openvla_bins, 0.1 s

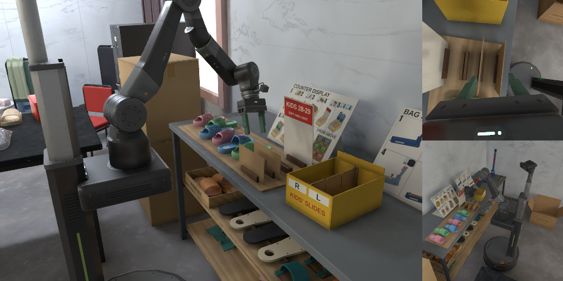R 168 -37 1352, 13 99 -4, -81 8 -58, 70. Base. Camera 621, -4 -94 -35

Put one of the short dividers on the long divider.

124 129 135 125 139 120 163 128 128 128
